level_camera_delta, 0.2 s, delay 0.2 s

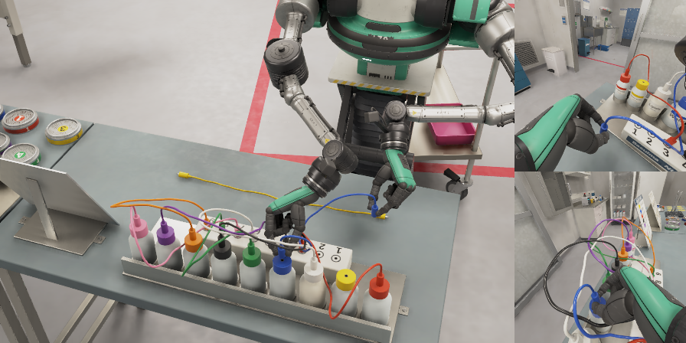R 22 908 839, -9 75 -66, -99 3 17, 2, tips 16 35 124, 16 59 125, 7 45 62, -10 43 56, -22 42 51. L 239 943 991, -52 77 -37, -58 0 82, 3, tips 15 -33 124, 16 -58 126, 6 -45 65, -10 -42 58, -21 -41 52. Base. Camera 1072, -2 64 77, 100 3 0

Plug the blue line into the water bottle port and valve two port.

R502502500492500506498t501512496i502488496m500500500r500500500l500500501 L500500500500500500497t501493498i501506498m500500500r500500500l501501501 B500500500
